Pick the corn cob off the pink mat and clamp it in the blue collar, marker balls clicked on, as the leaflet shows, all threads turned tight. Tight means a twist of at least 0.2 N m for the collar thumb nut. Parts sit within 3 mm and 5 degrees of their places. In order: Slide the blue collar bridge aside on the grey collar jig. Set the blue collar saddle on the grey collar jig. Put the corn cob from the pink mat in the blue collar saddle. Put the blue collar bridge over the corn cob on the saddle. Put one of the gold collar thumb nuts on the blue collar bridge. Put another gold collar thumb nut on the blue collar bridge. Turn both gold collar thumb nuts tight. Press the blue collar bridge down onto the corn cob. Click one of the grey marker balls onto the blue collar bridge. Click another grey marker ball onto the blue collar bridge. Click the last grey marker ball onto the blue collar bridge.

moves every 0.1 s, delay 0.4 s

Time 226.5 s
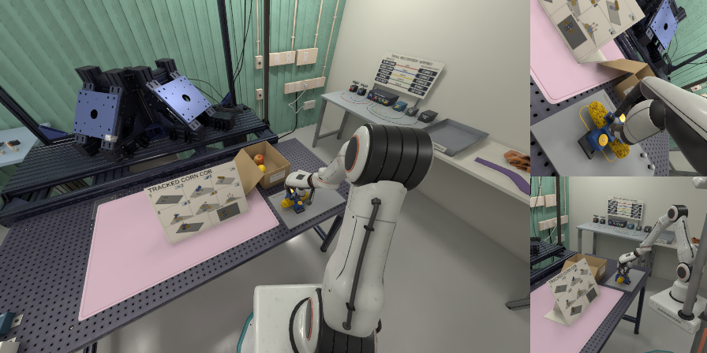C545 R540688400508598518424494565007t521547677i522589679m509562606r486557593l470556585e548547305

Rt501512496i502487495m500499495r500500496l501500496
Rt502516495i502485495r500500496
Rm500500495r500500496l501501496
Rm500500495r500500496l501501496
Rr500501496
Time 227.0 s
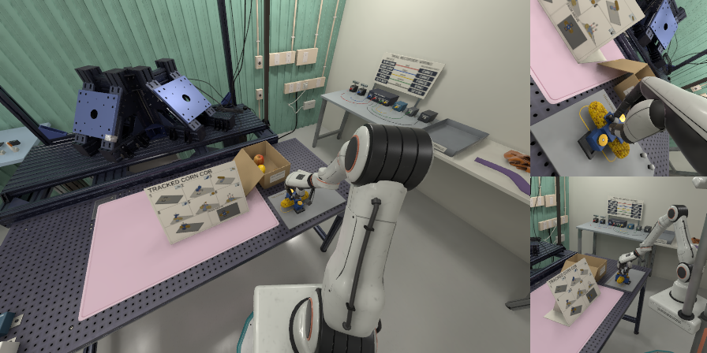C545 R540688400508598518424494565003t521549677i523584678m509562605r486557592l470556584e548547305

Rm500500496r500501496l500501497
Rm500500496r500501496l500501497
hold
R500498499m500500496r499501497l500501497
R500497499
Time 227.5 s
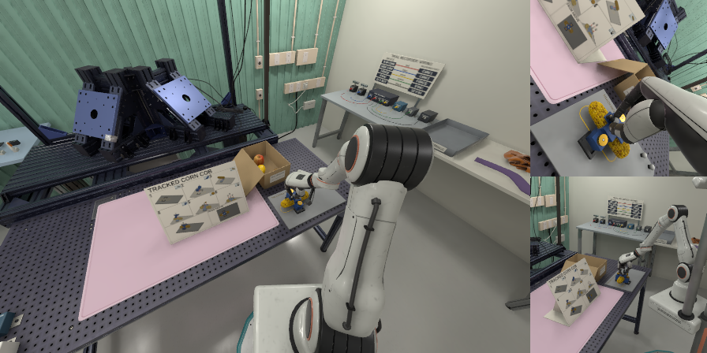C545 R540688400508598518424494565001t522550677i523584678m509561597r486557586l470557578e548547305

R500493499m500501497r499502498l500501498
R500488499
R500481499500501499500m500502498r500502498l500501499
R500476499
R502472499500502498500
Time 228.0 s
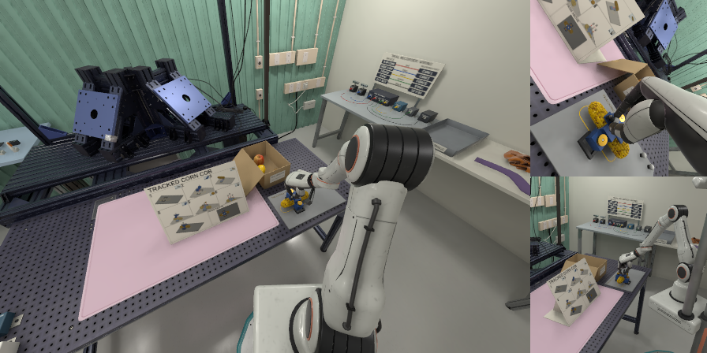C545 R540687400508598518424494565002t522550677i523584678m510562592r486558581l469559574e548547305

R506470499501502498500
R511471499501502498500
R518475500500503497500
R526482502500503497500
R532489502500503497500
